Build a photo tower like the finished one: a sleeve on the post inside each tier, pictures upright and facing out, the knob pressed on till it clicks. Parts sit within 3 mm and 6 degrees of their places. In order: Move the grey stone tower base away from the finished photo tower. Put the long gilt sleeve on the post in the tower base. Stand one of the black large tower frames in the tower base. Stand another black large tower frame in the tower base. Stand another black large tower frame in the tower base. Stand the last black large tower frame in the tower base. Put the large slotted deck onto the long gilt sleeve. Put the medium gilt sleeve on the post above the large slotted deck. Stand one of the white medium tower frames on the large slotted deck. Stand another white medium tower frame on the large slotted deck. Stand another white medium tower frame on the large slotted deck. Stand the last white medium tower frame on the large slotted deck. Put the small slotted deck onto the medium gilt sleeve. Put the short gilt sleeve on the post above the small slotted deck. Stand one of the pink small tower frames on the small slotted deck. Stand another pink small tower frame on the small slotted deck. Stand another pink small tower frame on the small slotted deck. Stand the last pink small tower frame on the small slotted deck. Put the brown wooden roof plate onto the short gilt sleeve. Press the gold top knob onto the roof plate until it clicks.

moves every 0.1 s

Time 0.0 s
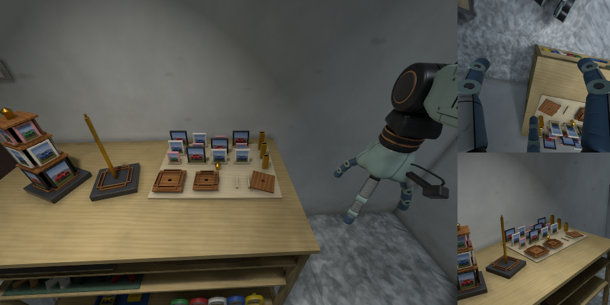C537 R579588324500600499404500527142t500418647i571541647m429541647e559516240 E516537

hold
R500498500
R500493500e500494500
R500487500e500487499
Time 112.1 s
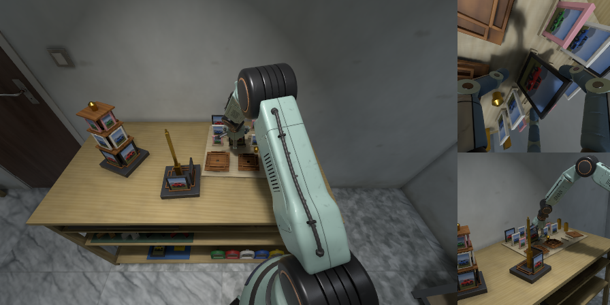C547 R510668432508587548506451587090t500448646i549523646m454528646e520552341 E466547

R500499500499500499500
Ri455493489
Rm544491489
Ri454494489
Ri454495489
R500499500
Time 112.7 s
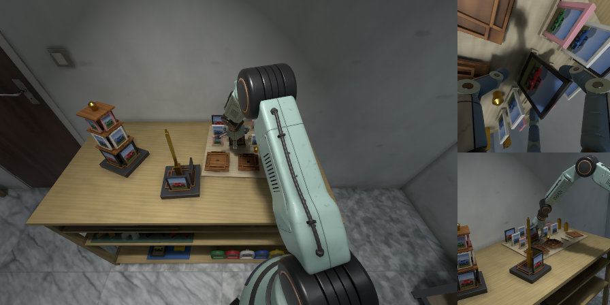C547 R510668432509587548505452587090t500448646i548524646m453528646e520552341 E466547

Ri453496488
R501499500502500500500
R501500501504500500500i453497488
R502501501504500499500
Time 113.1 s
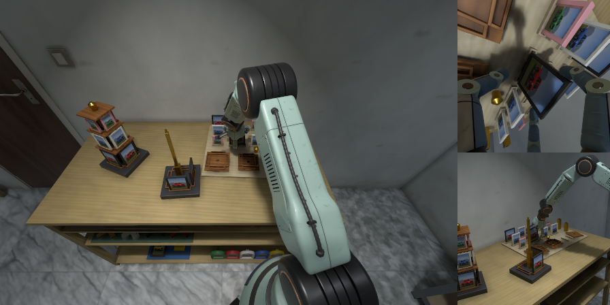C547 R511668432509586550505449586091t500448646i548525646m453528646e520552341 E466547

R501501500504500500500i453497488
Ri453496488
R500500500i453496488m545491489
hold
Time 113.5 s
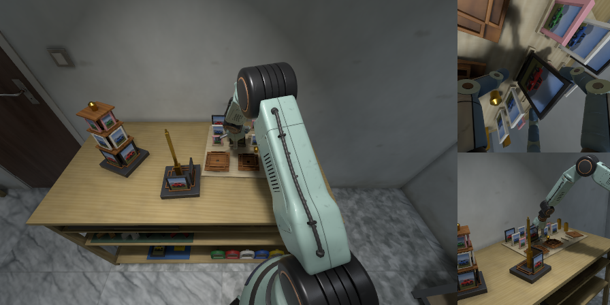C547 R511668432508584553505446584091t500448646i547527646m452527647e520551341 E466547

hold
R500500498
R500500497
R500501498
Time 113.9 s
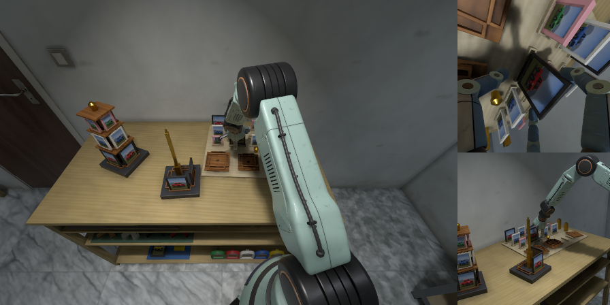C547 R511668431509584553505446584091t500448646i547528647m452527647e520551341 E466547

R500503499
R500504500
R500503500m546492488
Rm546493488
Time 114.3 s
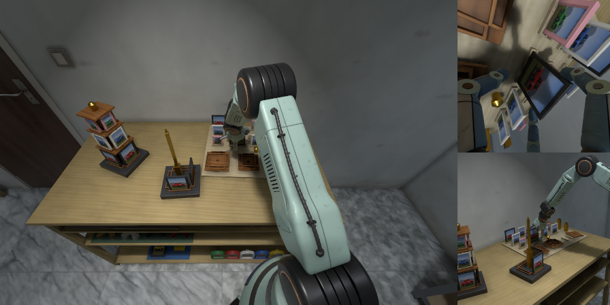C547 R511670431509584553505446584091t500448646i547528647m452527647e519552341 E466547

hold
hold
R499500500500498500500
R499500501500497500500i454494488
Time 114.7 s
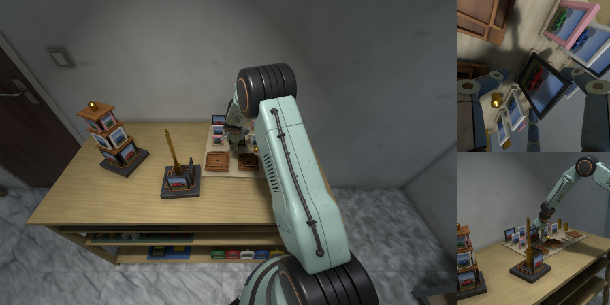C547 R510670431507584553504446584091t500448646i547528647m452527647e520552341 E466547

R500502501m547493488
R500504500
R500503500
Ri454493488
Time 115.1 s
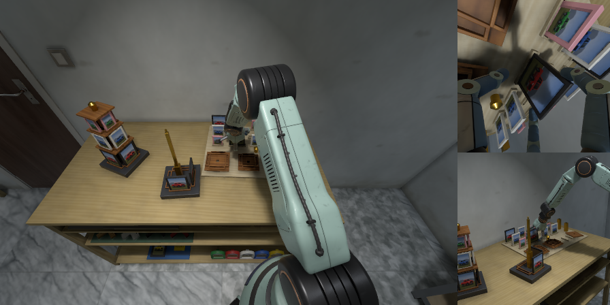C547 R511671431507584553503446584091t500448646i547528647m452527647e520553342 E466547

hold
Rm547494488
hold
R501501500500500501500
R502501500500500503500
R503502500500500504500
R503502500501500504500
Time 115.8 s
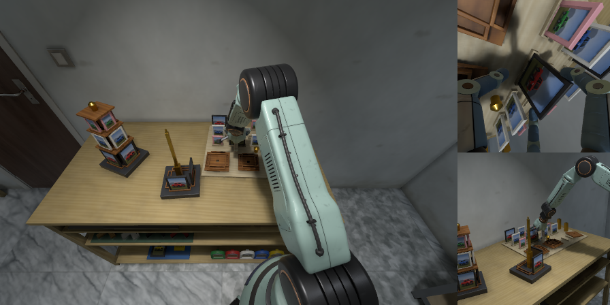C547 R511671432504584553505446584091t500448646i547528647m452527647e521553342 E466547

hold
hold
hold
Rt500488500i463499494m539501494
Ri465500495m537502495
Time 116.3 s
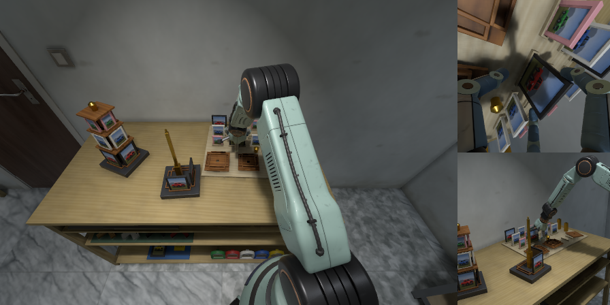C547 R512672431502584554506446584093t500446647i547528647m452528647e522553342 E466547

Ri466501496m536502495
Rt500496500i467500496m534499495
Ri468499496m534499495
Ri469498496m532499496
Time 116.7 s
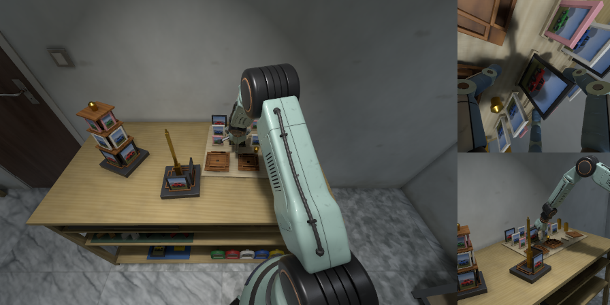C547 R512672431503584554506446584104t500436647i548532647m453534647e522553342 E466547

Ri470498496m531499496
Ri471498497m530499496
Ri472498497m528498497
Ri473498497m527497497
Ri474498498m525497498
Ri476498498m524497498
Ri477498498m523496498
Ri478498498m521496498
Ri479498498m520496498
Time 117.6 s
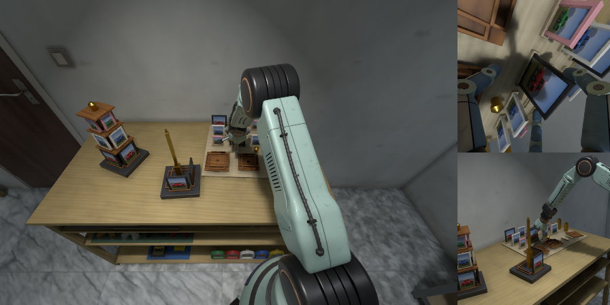C547 R512672431503584554506446584105t500436647i549533647m453535647e522553342 E466547

Ri481498498m519495498
Ri482498499m517495499
Ri483498499m516496499
Ri484498499m514496499
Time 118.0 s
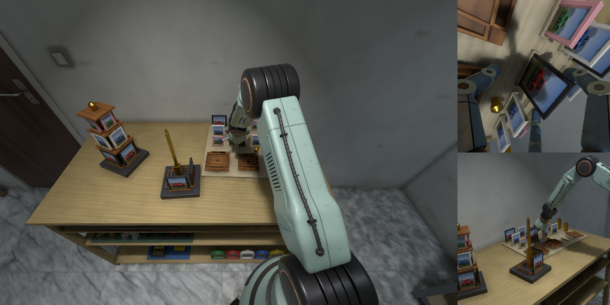C547 R511672431502584554506446584105t500436647i549533647m452533647e522553342 E466547

Ri486498499m513496499
Ri487498500m512496500
Ri489498500m510496500
Ri490498500m509496500
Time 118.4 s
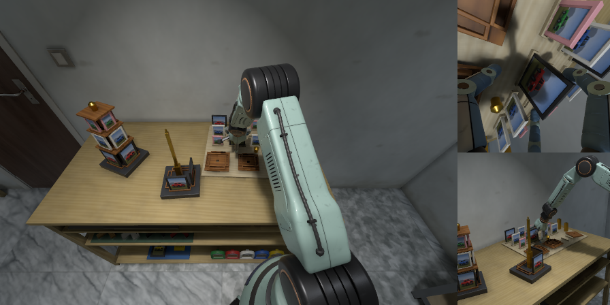C547 R512672431502584554506446584104t500436647i548532647m451531647e522553342 E466547

Ri491498500m508497500
Ri493498500m507497500
Ri494498500m506498500
Ri496499500m505498500
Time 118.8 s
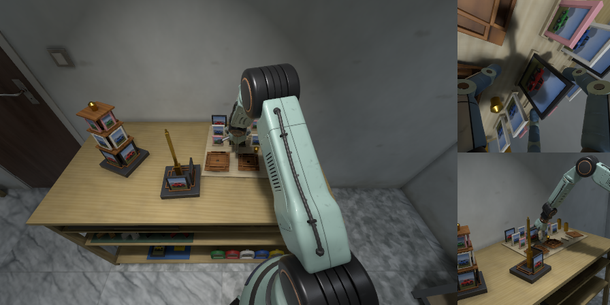C547 R511672431502584554506446584104t500436647i549531647m450530647e522553342 E466547

Ri497499501m503499501
Ri498500501m502500501
Ri499500500m501500500
Ri500501500m501501500
Ri501500500m500501500
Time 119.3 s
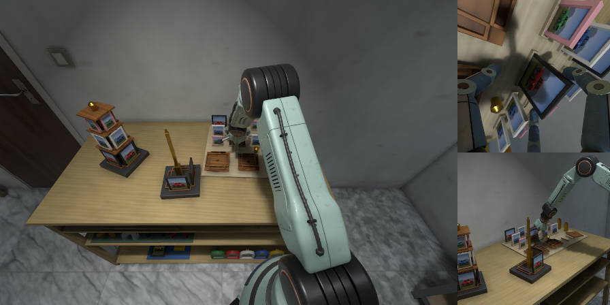C547 R511672431502584554506446584105t500436647i550531647m450530647e522553342 E466547

Ri502501500m499501500
Ri503501500m498501500
Ri504501499m497501499
Ri504501499m496501499
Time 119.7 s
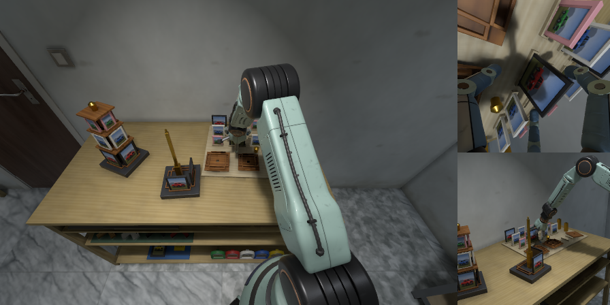C547 R511672432502584554506446584109t500436647i553532647m448531647e522553342 E466547

hold
hold
Ri501500500
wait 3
R500492500
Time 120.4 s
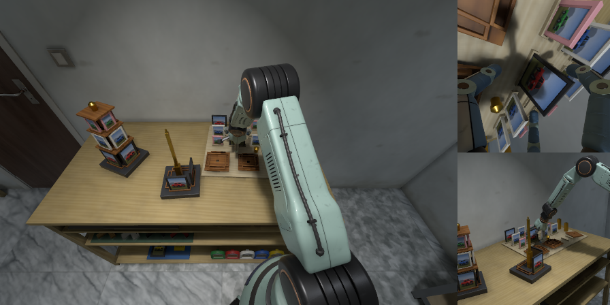C547 R512671431503584554506446584111t500436647i555532647m445532646e522553342 E466547

R500482500
R500471502
R499464504
R497460507498500499500
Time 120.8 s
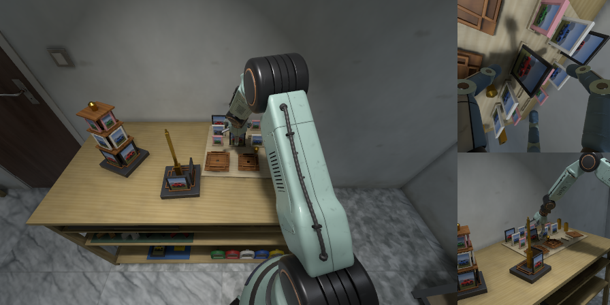C547 R511658433503584554506446584112t500436647i555532647m445532646e523546338 E466547

R496458509496500499500t500506500i495497500m506497500
R496452511493500498500t500512500i490494500m511494500
R498445513490500496500t500512500i490494500m511494500
R502447510488499495500i490494500m511494500
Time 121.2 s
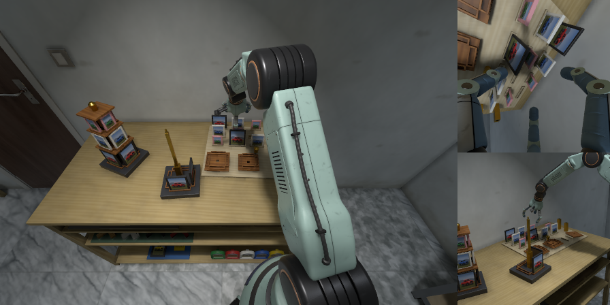C547 R510636438506590544504456590090t500447647i547527647m455526646e523541334 E466547

R507456505488499495500t500504500i490494500m511494500
R507472502491500496500t500503500i490494500m510494500
R505490500494500498500t500505500i490494500m510494500
R501513500493500498500t500511500i490494500m510494500
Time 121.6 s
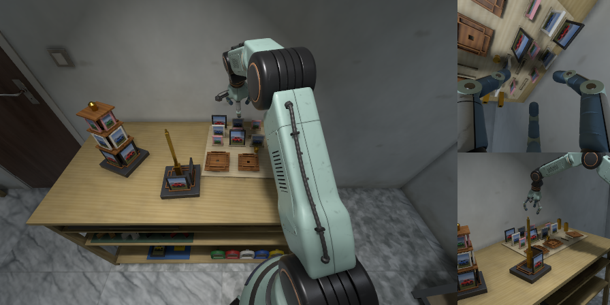C547 R513627438510594532501468595069t500452647i535520647m466520647e524543336 E466547

R498530501492500497500t500512500i490494500m510494500
R497545503492500496500t500512500i490494500m510494500
R498552502492500496500t500512500i490494500m508495500
R499548501494500498500t500513500i496497500m504497500
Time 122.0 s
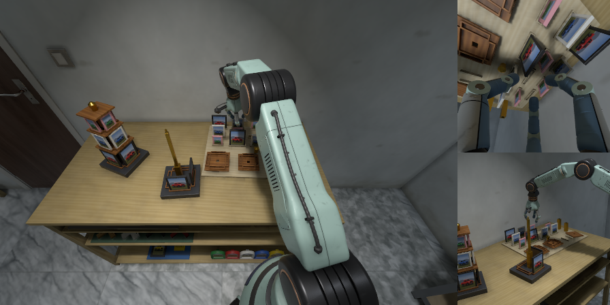C547 R512646438516597520500480598042t500467647i524514647m477513647e521556344 E466547

R500536500t500508500i495497500m503498500
R500528500t500506500
R500522500500500500500t500502499i496498499m504498499
R500514500t500507497i490495496m510494496
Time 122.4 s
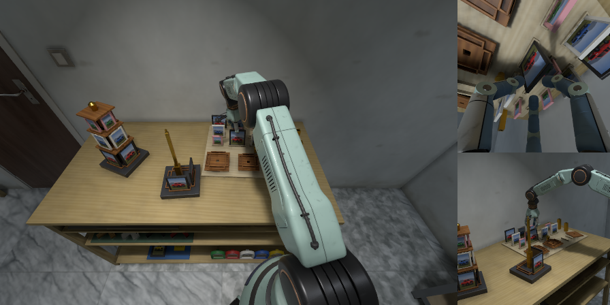C547 R512658438516597519500481598032t500475646i520511646m480512646e520564348 E466547

R500505500t500501500i500501500m501500500
Ri502501501m498501501
Rm495503502
R500500500
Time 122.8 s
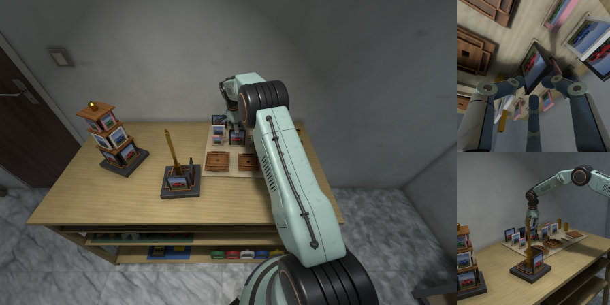C547 R512659438516597519500481598030t500476647i520512646m481511646e520564348 E466547

hold
R500501501
R501503506
R501505510
R502510512
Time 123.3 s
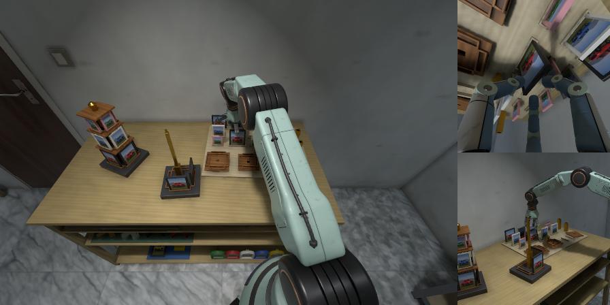C547 R512660440516597519500481598032t500476647i521512647m480512646e521568350 E466547

R502514512
R501515507
R500513502t500505500i496498500m504498500
R500507497
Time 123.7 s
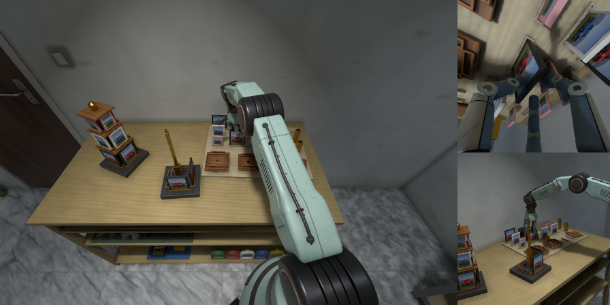C547 R513666443516597519500481598031t500476647i520512647m480512646e521575352 E466547

R500502495t500500499i495498500m504498500
R500500493t500498500i495497500m504497500
R500500492i496497500m504497500
R500500492i495497500m504497500
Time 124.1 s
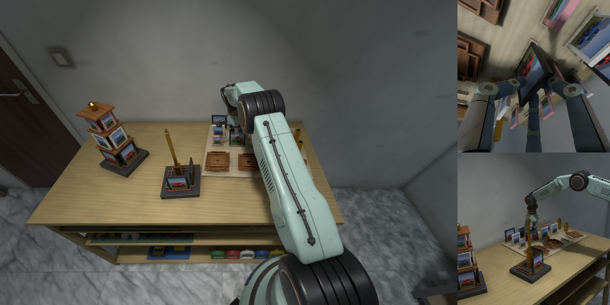C547 R513667441516597519500481598022t500477647i515508647m485509647e520571351 E466547

R499500494i495497500m504498500
R499500496i495497500m505498500
Ri495497500m505498500
R500500500i495497500m505497500
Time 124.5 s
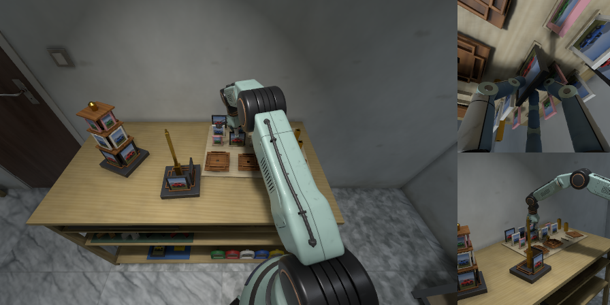C547 R512666439516597519500481598015t500477647i509505647m490506647e520569350 E466547

Ri495497500m505497500
Ri495498500m505497500
Rt500503499i497499498m502499498
Rt500508497i491495494m508495494
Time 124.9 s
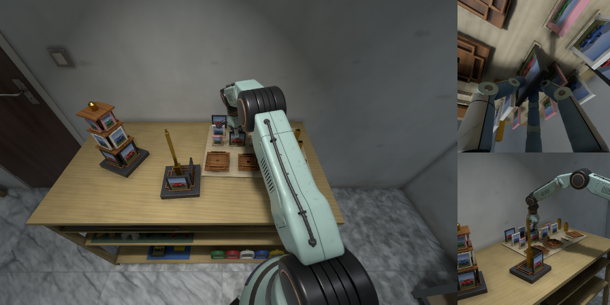C547 R512666439516597519500481598009t500477647i506503648m493504648e520569350 E466547

R500499500t500505500i497499499m504498499
R500495500t500500501i498500499m502500499
R500489500t500505498i491496495m509496495
R500483500t500511494i483491488m515492489
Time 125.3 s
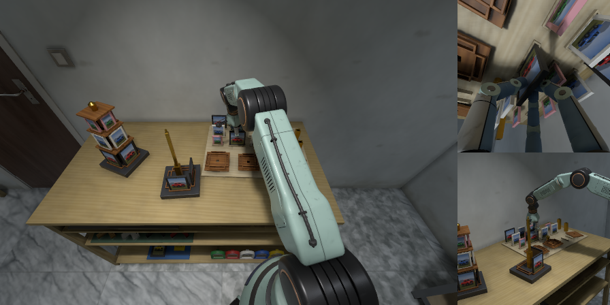C547 R512664439516597519500481598007t500479647i506502647m493503647e520568349 E466547

R500480500t500514492i480489485m519490486
R500485500t500513494m518491487
R500492500t500513494m519491487
hold
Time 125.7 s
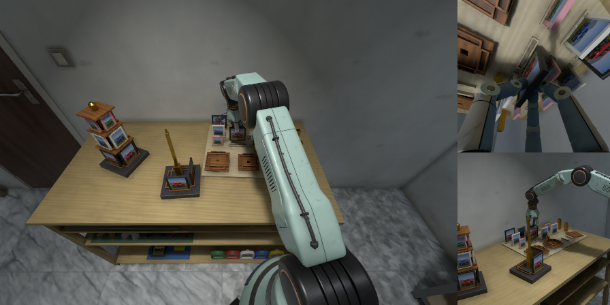C547 R512658439515597519500481598004t500481645i505501646m494502645e521565348 E466547

hold
hold
R499492499499499499500m518491488
R496484496499496499500
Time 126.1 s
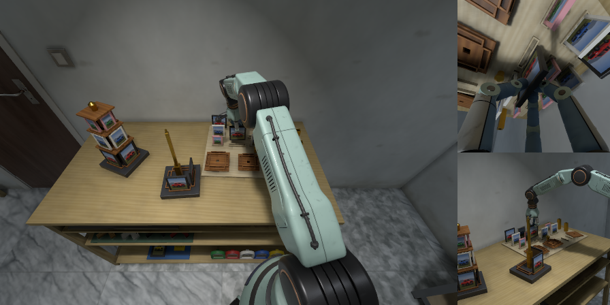C547 R512656439516597518498482598004t500481645i505501646m494502645e521564348 E466547

R486481487498490499500
R476481478496483499500
R469485475494476498500
R468490475492470498500
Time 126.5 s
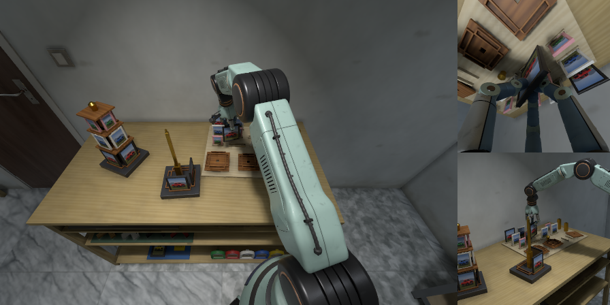C547 R501649429513598516469488594004t500481645i505501646m494502645e517555343 E466547

R471495478491466498500
R476497481492466498500
R480498485493466499500
R481499486493465499500
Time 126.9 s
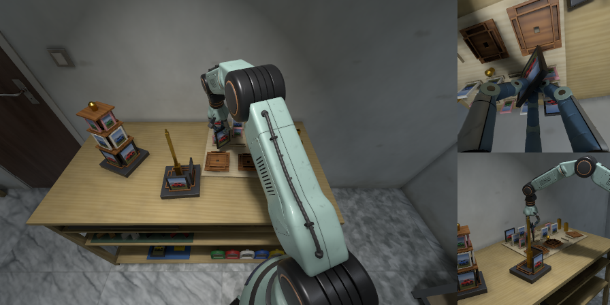C547 R491647421508599510426499567004t500481645i505501646m494502645e514552339 E466547

R481500488493465500500
R482500489494465501500
R483501490494465501500
R483501490495464501500
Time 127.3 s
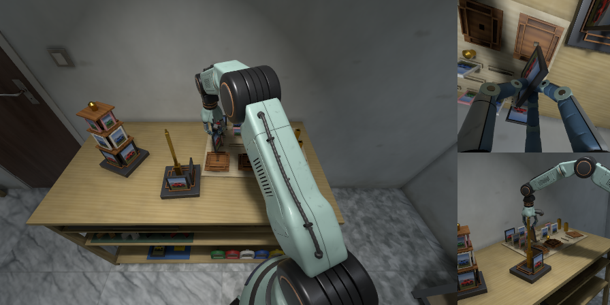C547 R483648416504600504402503520004t500481645i505501646m494502645e511552338 E466547

R483502491495464502500
R483501491496465502500
R483502492496465503500
R483502491497464504500
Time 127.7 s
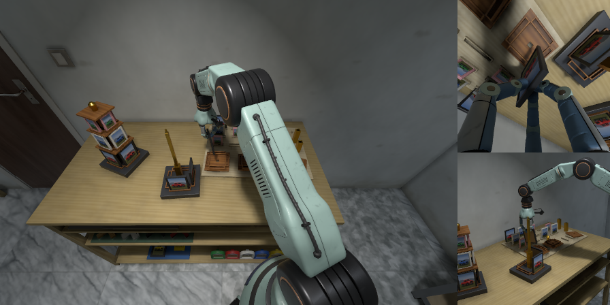C547 R475648412499600499406498467004t500481645i505501646m494502645e509554338 E466547

R482503491497464504500
R482502491498465504500
R480504491498464505500
R480504490498465505500
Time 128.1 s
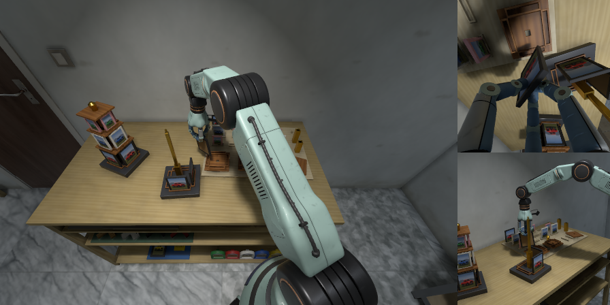C547 R467650408494600493436491423004t500481645i505501646m494502645e506556339 E466547

R478504488499466506500
R475504485499465506500
R471504479500466506500
R468505475500468507500
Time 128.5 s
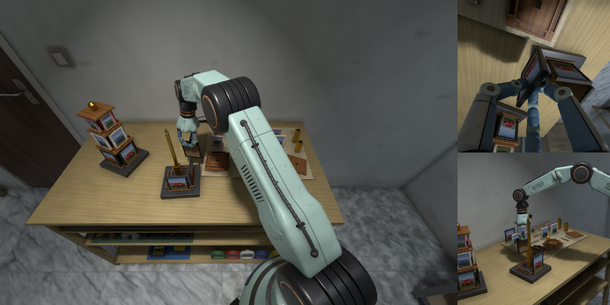C547 R455652400490599488484486402004t500481645i505501646m494502645e502558337 E466547

R469506473500474506500
R473509474500482505500
R481511481500489503500
R490513490500495501500
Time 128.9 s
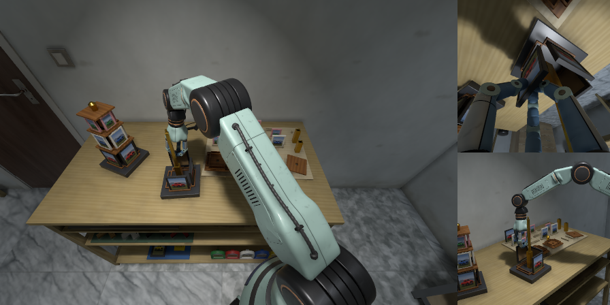C547 R445656390488598485510486401004t500481645i505501646m494502645e497557334 E466547

R497511496
R500506499
R500501500
hold
hold
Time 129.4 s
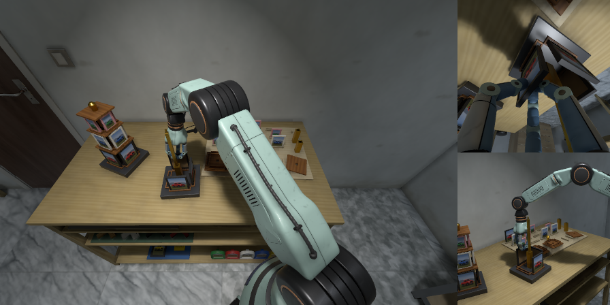C547 R444658389488598485510486401004t500481645i505501646m494502645e496558334 E466547

R501501501500501500500
R502502502
R502505502500501500500
R501507501
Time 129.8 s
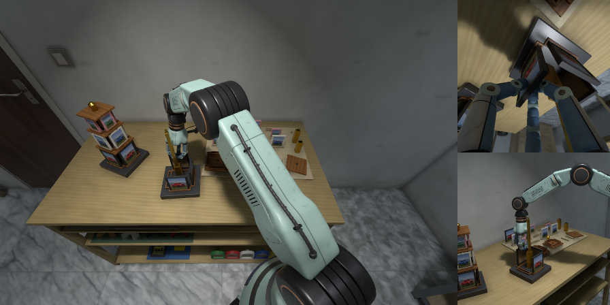C547 R445659390487598485509486401004t500481645i505501646m494502645e496559334 E466547

R500507499498500499500
R500506498
R500503499499500500500
hold
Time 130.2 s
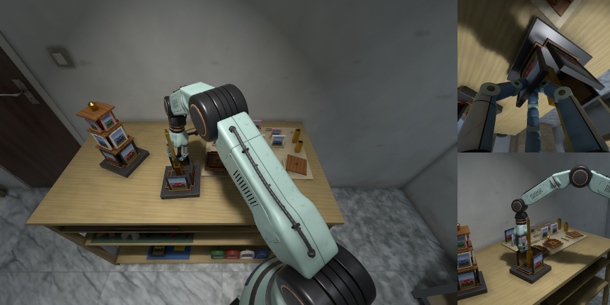C547 R445662389488598483509484402004t500481645i505501646m494502645e495561335 E466547

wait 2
R500500500t500507497i490495494m510495494
Rt500499500i499500500m501500500
Rt500498500i502501500m498501500
Rt500496500i503502500m496502500
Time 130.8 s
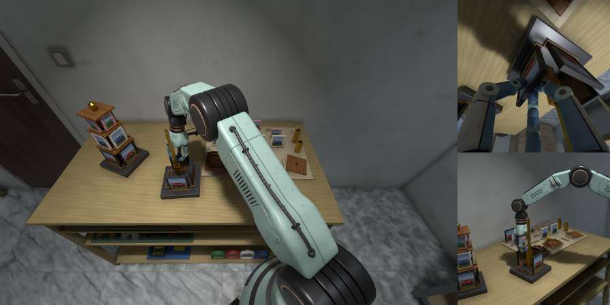C547 R445662389488598483509484402008t500479646i507502647m492503646e495561335 E466547

Rt500494500i510506500m490506500
Rt500493500i511507500m490507500
Rt500497500i510507500
Rt500503500
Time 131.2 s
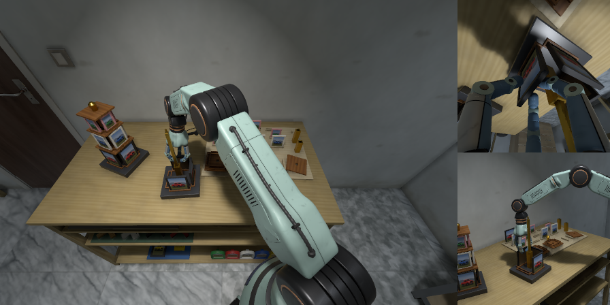C547 R445662389488598483509484402028t500473646i517509646m483509646e495561335 E466547

Rt500507501
Rt500505501
hold
hold
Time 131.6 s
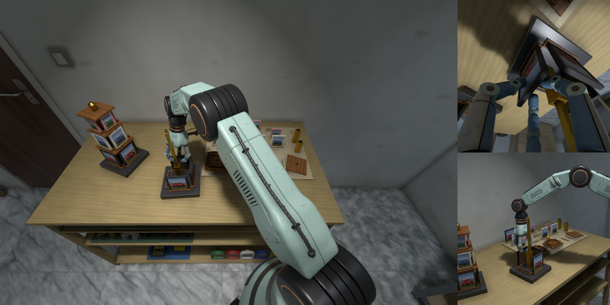C547 R445662389488598483509484402026t500479647i518510646m482510646e495561335 E466547

hold
hold
hold
hold
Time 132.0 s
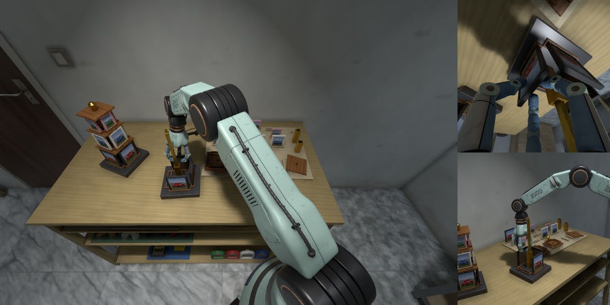C547 R445662389488598483509484402026t500479647i518510646m482510646e495561335 E466547

hold
hold
R500491500
R501482501
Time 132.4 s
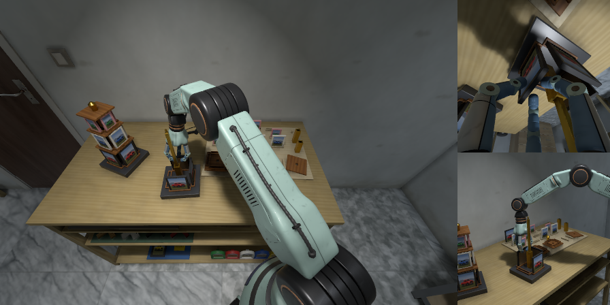C547 R445659390488598483509484402026t500479647i518510646m482510646e496560335 E466547

R507476503
R516475505
R532476505
R544480499
